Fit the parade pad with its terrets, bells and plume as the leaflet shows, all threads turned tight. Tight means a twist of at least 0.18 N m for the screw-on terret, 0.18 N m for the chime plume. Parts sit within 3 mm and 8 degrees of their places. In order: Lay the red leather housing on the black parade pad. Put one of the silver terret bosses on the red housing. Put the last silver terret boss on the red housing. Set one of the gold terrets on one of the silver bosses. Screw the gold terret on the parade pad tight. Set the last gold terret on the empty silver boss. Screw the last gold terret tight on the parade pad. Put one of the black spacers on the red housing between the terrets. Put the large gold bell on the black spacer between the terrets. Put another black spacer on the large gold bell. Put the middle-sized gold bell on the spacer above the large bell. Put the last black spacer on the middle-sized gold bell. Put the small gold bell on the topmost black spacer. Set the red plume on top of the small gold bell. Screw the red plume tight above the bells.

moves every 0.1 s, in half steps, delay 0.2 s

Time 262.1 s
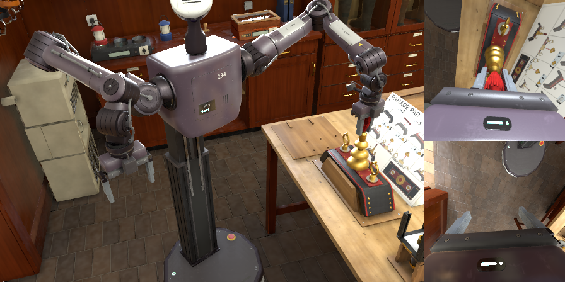C535 R433670441500600500580500559110e380588495 L626704544500600500590500544029e590609604

hold
L497498500500528500500
L497498500500558500500
L497498500500580500500
L497498500500594500500
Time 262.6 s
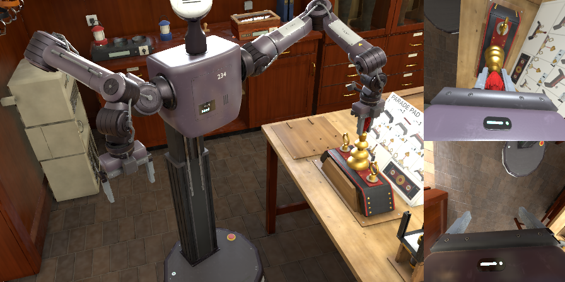C535 R433670441500600500580500559110e380588495 L626704544500600500593500536028e590609603

L497498500500600500500
L497498500500600500500
L497498500500600500500
L497498500500600500500e490470478
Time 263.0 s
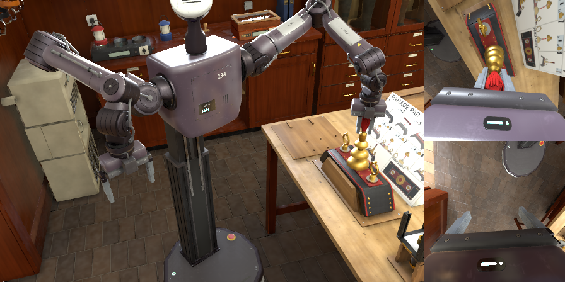C535 R433670441500600500580500559110e380588494 L626704544500600500595500469028e588605601

L497498500500600500500
L496498502500600500500
L497498500500600500500
L497498500500600500500
